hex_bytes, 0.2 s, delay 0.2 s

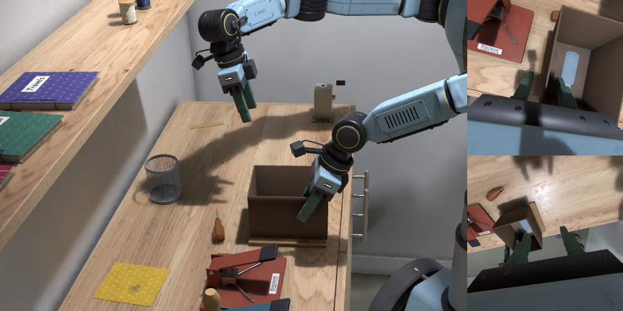R -11 658 1336, 25 97 -4, 20 -1 98, 58. L 94 799 1135, -47 88 5, 14 1 99, 45. Camera 893, -3 50 86, 100 7 0

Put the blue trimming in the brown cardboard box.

8008008008008008007818857FF6FD800800800979
